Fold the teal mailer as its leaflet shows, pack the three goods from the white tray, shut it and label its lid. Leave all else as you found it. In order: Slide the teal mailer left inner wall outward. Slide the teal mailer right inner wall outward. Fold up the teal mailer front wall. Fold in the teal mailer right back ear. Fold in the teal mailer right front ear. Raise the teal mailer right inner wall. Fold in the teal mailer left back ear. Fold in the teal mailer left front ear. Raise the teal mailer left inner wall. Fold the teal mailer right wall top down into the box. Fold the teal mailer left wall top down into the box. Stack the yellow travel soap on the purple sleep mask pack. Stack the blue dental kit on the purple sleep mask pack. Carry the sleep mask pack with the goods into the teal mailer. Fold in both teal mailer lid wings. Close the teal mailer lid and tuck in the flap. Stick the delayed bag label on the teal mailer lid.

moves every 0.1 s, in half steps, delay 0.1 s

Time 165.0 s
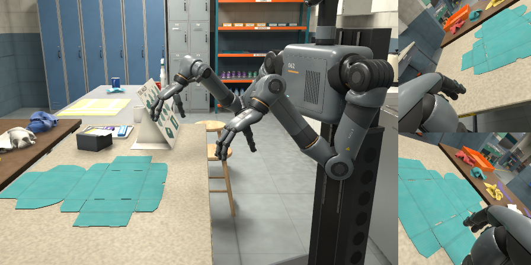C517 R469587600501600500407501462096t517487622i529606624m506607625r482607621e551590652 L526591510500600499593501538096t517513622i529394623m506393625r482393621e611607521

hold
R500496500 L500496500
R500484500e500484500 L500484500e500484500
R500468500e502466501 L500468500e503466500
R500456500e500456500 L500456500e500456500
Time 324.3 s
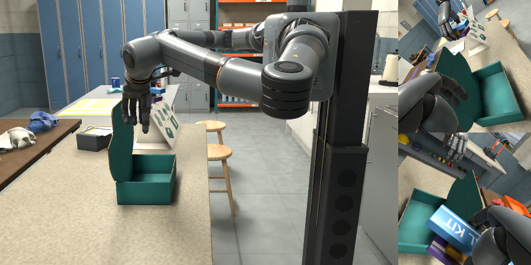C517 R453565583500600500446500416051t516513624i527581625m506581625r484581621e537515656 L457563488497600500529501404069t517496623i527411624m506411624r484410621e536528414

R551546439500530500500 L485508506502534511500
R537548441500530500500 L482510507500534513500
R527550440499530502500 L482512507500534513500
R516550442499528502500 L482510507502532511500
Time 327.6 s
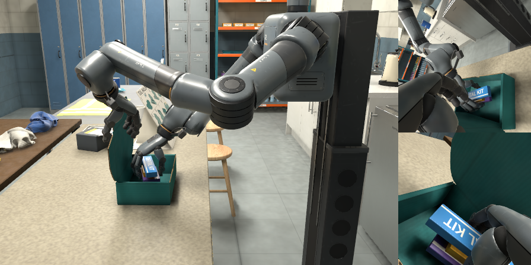C517 R456622536500600501403500478051t516513624i527581625m506581625r484581621e527563619 L441573495470593522431494428069t517496623i527411624m506411624r484410621e514537432

R504538501e505506494
R502532501e505508494
R500522500e504506495
hold
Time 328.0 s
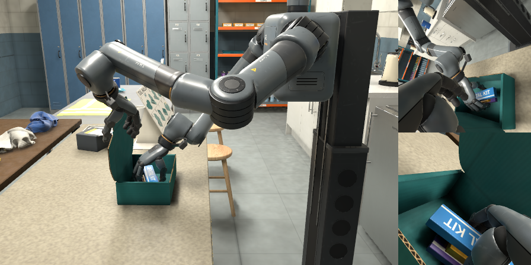C517 R456630536500600500403500477051t516513624i527580624m506581625r484581621e528565617 L441573495470593521431494428069t517496623i527411624m506411624r484410621e514537432

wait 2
R502506501t501508499i500496500r499499500
Rt500503500i500499500m500499500
R502506501498502499500t500499500i500501500m500501500r500501500
Rt500499500i500501500m500502500r500502500
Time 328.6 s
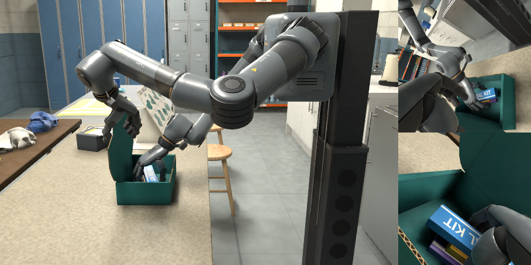C517 R456630536500600500402500478053t516512624i527581625m506581624r484581621e528565617 L441572495470593522431494428069t517496623i527411624m506411624r484410621e514537432

R502504501500500500500t500498500i500502500m500503500r500502500
Rt500498500i500502500m500503500r500503500
Rt500493500i501505500m500506500r499506500
Rt501490500i501507500m500509500r499507500
Rt501489500m500509500
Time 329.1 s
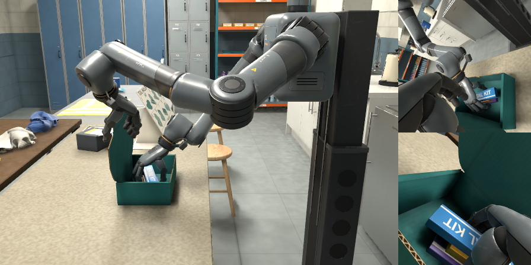C517 R456630536500600500402500478064t516507624i527587625m506587624r484588621e528565617 L441572495470593522431494428069t517496623i527411624m506411624r484410621e514537432

Rt501492500m500508500
R500496503 L501500498
R500460503t500502500 L510500500500500503500
R501420506500498500500i500499500m500498500 L519502502500502507500
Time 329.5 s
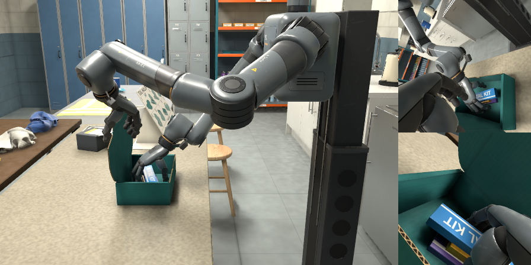C517 R457627536500600500402500478076t517500624i527590625m506595624r484590621e528564618 L442573495470593522431494428069t517496623i527411624m506411624r484410621e515537431

R509408512502490501500i500498500m500499500r500499500e487468538 L516500502
R516420519503482502500t500507500i500496500m500496500e491462546
R520434530504476505500t500501500i500500501m500499500e501460556 L502500501
R522446537504470505500t500505500i500499500m500498500
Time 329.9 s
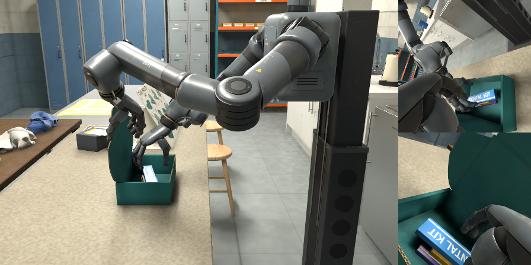C517 R459609540497600501406497466068t517505624i527587625m506592624r484589621e527557628 L444572495467592522430492429069t517496623i527411624m506411624r484410621e517537430

R524454541504466505500t500499500i500502500m500498500
R523458542504464508500
R520462543504464508500
R513464542505464506500
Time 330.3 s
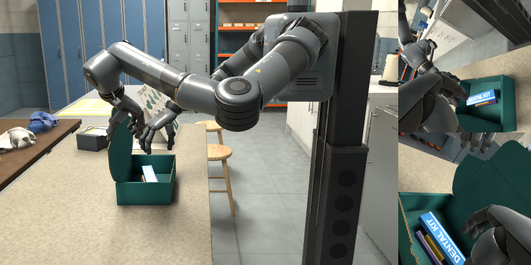C517 R464600548491600503417494445068t517505624i527589625m506590624r484589621e530549638 L444573495468592522430492429069t517496623i527411624m506411624r484410621e517537430

R505464544505464506500
R499466544505464506500
R499468544504464505500
R502468544502464507500
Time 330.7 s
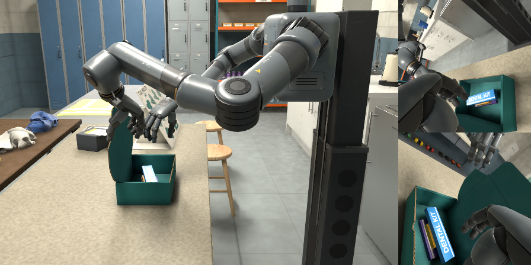C517 R464592559484599503438493422068t517505624i527589625m506590624r484589621e534530651 L444573495468592522430492429069t517496623i527411624m506411624r484410621e517537430

R502468544504464508500
R501468546505462506500
R497470543505462506500
R494472541505464506500
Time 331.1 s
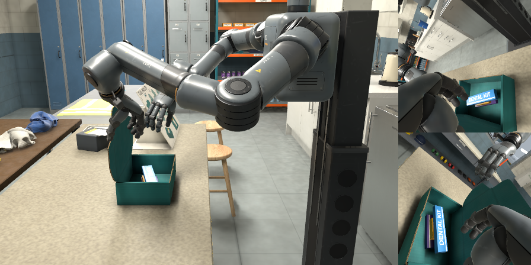C517 R464585568478598501460492409068t517505624i527589625m506590624r484589621e537517655 L444573495468592522430492429069t517496623i527411624m506411624r484410621e517537430

R492476534505464506500
R490480527505464506500
R486486519505464506500
R482490511505464506500
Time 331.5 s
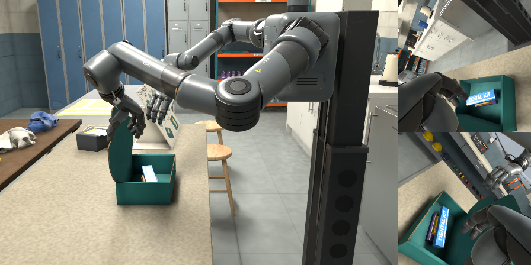C517 R461579575472596497490494401068t517505624i527589625m506590624r484589621e537505656 L444573495468592522430492429069t517496623i527411624m506411624r484410621e517537430

R478494509504462505500
R477492508504462505500
R478492506504464508500
R478492509504464508500
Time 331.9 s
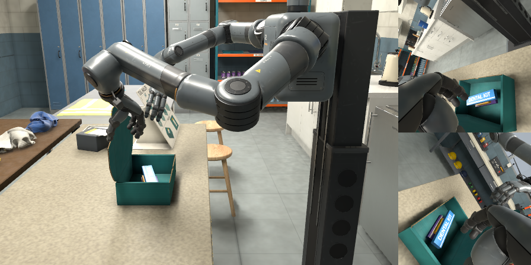C517 R456577576469595492518498402068t517505624i527589625m506590624r484589621e532507654 L444573495468592522430492429069t517496623i527411624m506411624r484410621e517537430

R477494510504464508500
R476494509504464508500e470510483
R476492509505464506500e470504483
R476492509507464508500
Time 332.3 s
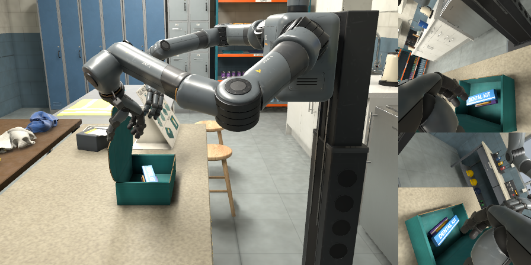C517 R451576578467593486545502411068t517505624i527589625m506590624r484589621e526510650 L444573495468592522430492429069t517496623i527411624m506411624r484410621e517537430

R477492508506464509500
R478494509504466508500
R488496506502480504500 L500500500
R496498502
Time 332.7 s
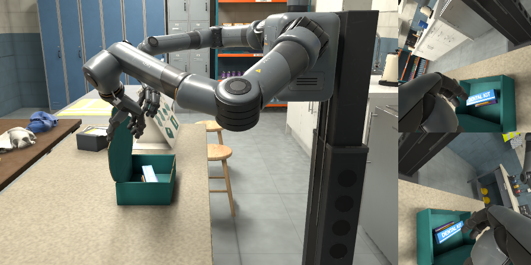C517 R447575580466592480564507423068t517505624i527589625m506590624r484589621e521512646 L444573495468592522430492429069t517496623i527411624m506411624r484410621e517537430

hold
hold
hold
hold
Le502510504
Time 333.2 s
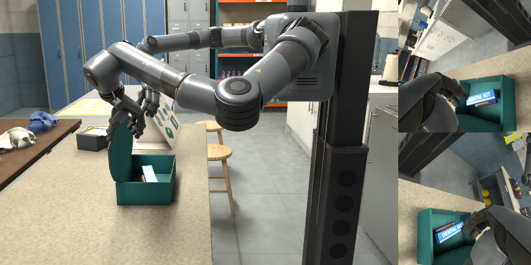C517 R447574580466592480564507423068t517505624i527589625m506590624r484589621e521512646 L444573495468592522430492429069t517496623i527411624m506411624r484410621e517537430

Le504534518
Le504552531
Le504554538
Le505554544
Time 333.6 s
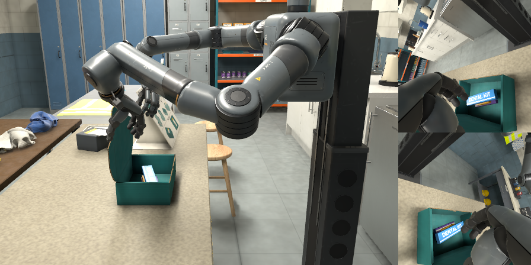C517 R447575580466592481564507423068t517505624i527589625m506590624r484589621e521512646 L444573495468592522430492429069t517496623i527411624m506411624r484410621e518547435

L498500499e503552550
Le503538540
hold
hold
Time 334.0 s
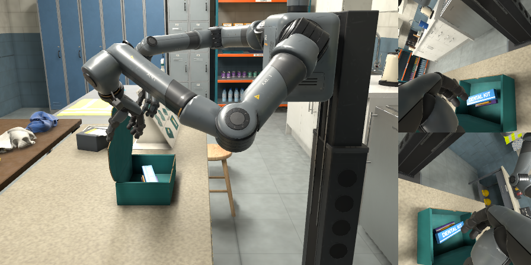C517 R447575580466592480564507423068t517505624i527589625m506590624r484589621e521512646 L444573495468592522430492429069t517496623i527411624m506411624r484410621e518555443

hold
Re503512500
R498500499500498500500e504538498 Le502502501
Re505556496 L502500501
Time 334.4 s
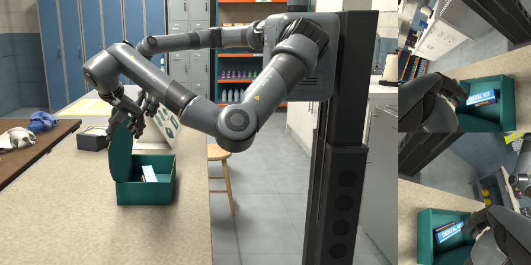C517 R447574579466592480564507423068t517505624i527589625m506590624r484589621e521515646 L444572495468592522430492429069t517496623i527411624m506411624r484410621e518554443

R500500500e508568493
Re511570488
R500500500e510572483
R500500500502502501500e508572476
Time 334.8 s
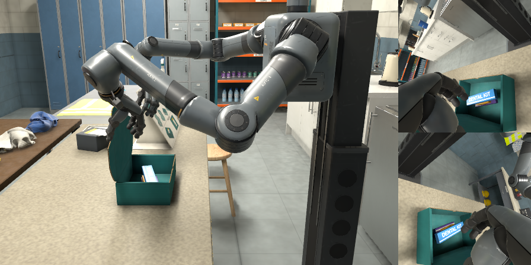C517 R447574580466592480564507424068t517505624i527589625m506590624r484589621e523531644 L444572495468592522430492429069t517496623i527411624m506411624r484410621e518555443

R498498499e507572470
Re506570462
Re505570454
R499500502e503566447
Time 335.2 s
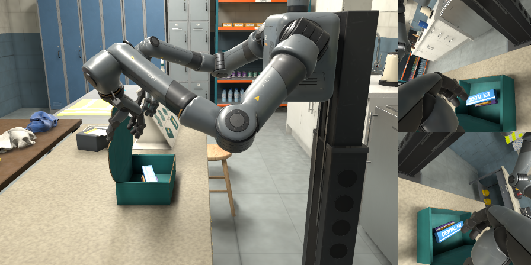C517 R447574580466592481564507423068t517505624i527589625m506590624r484589621e525546635 L444572495468592522430492429069t517496623i527411624m506411624r484410621e518554443

R499498502500500503500e500564440
Re499556434
Re497542440
hold
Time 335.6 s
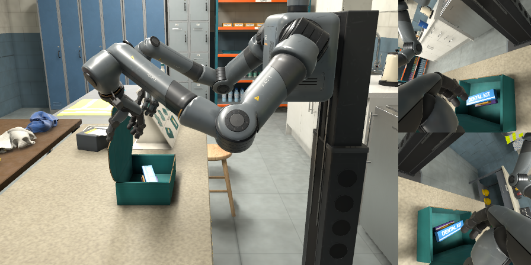C517 R447574580465592480564508424068t517505624i527589625m506590624r484589621e525559622 L444572495468592522430492429069t517496623i527411624m506411624r484410621e518554443

hold
hold
R496500499t500501500m500499500 L498502503t500497500i500502500m500501500r500501500
R476506485t500505500i500495500m500495500r500495500e480482503 L482514511500498503500t500493500i499506500m500505500r500505500e491488496
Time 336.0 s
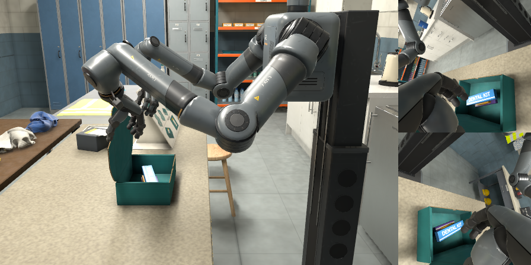C517 R447575580465592481564508424068t517505624i527589625m506590624r484589621e524559621 L444573495468592522430492429069t517496623i527411624m506411624r484410621e518554444

R459514471500498503500e470466507 L466528519e482482501
R465526476t500505500m500495500r500495500e477472510 L470538517t500498500i500501500m500501500r500505500e486494509
R481538486i500499500m500499500e492490504 L483542512t500495500i500503500m500501500
R493542492t500509500i500496500m500498500 L496540509t500499500i500501500m500502500
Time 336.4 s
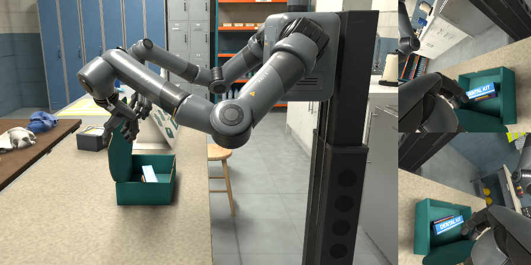C517 R440578575465592481565509424059t517509624i527585625m506585624r484584621e520554623 L438578498467592521431492428058t517490623i527416624m506415624r484415621e515552444

R502538494t500503500m500496500r500497500 L502536507500498503500t500498500i500503500r500503500
R512526494t500503500m500498500 L512526504t500498500m500501500
R522510494499502502500t500508499i500494500m500496500r500496500 L522510504500498503500t501493500i500504500m500501500r500505500
R532504494499506502500t501515498i499491499m500495499r501494500 L533506502500494503500t501487499i499507500m500503500
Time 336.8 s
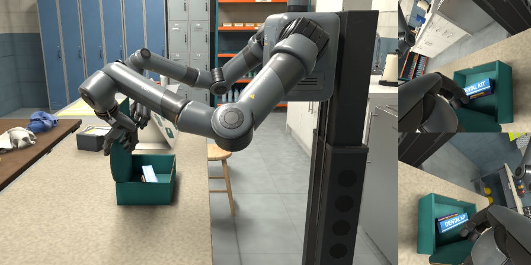C517 R441586574464591480564509424050t517514624i527581625m506582624r484581621e523557623 L439586500465591521432491428054t517488623i527419624m506416624r484419621e518556445

R540506493499508502500 L539504505500492503500t501487499
R537506491498512503500m500497500r500497500 L537504508503488502500t501487498i500507499m500504499
R528504489496514502500t500503499i500501500m500500501r500498500 L528504509504486501500t500493499i500503499m500502499
R520504490496516499500t500505499i500499500m500499500r500497500 L521504508506486499500t501491498i500504499m500502499r500503500
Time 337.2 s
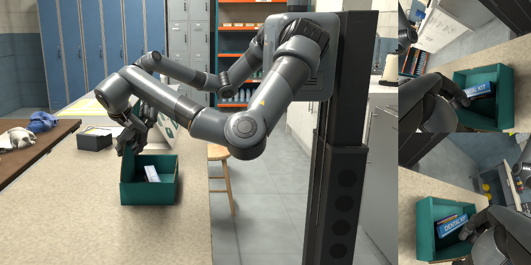C517 R448587572461590482558509419033t517525622i526572624m506577624r485576621e531562625 L447587501462590520438491422036t517476622i526427624m506420624r485422621e527560441

R513504490494516498500t501507499 L514504511507484498500i500502500m500501500
R511504488493516500500t501509499i500497500r500499500 L512504511507484498500t502486497i499508499m500507500
R511504488493516500500t502516497i499492499m500492500r500497499 L512504511507484498500t501486497m500507500r500502500
R508502489492516497500i499492499 L510504513507482498500t501486497i500507499m500507499r500502500
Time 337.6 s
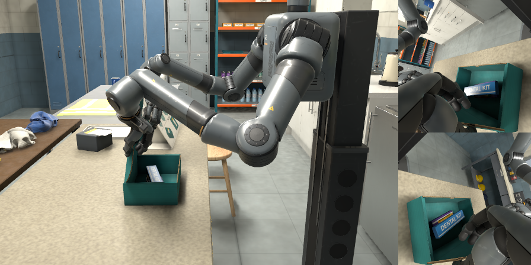C517 R451588570459590483548506412031t517526622i526571624m506576624r485574621e537565625 L450588502460590519447495415027t517472622i525433623m506425624r485424621e532563440

R507502488491518498500t501514496i499493498m500492499 L508502513507482498500t501487497i500505499m500505499r500502500
R505502486491520498500t501513497i500494499m500494499 L506502512508482499500i500504500m500504500r500502500
R507502488491520498500i500495499m500495499r500499500 L508504513508480499500t501490498i500503500m500504500r500502500
R507502488491520498500 L506504515510480497500t501491498i500503500m500503500r500502500
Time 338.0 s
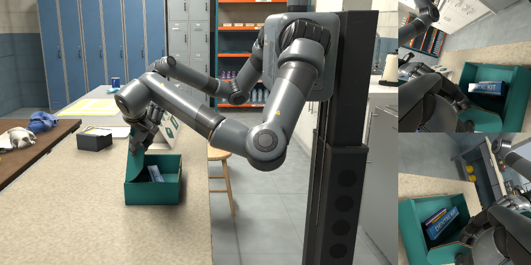C517 R453588569458590484535500406011t518536621i525561622m506566623r485571620e542568624 L451588504459589518459500409013t518464620i525439622m506431623r485427621e537566441

R505502486490520497500t500509497i500497500m500497500 L505504514510478497500t501491498i500504500m500504500r500502500
R504502485488522499500t500509497i500497500m500497500 L505504514510478497500t501492498r500502500
R502502487488524499500i500497500m500497500r500499500 L504504515510478497500t501491498i500504500m500504500r500502500
R502502484490524497500t501508498i500497500m500497500 L504504515511476498500i500504499m500503500r500502500
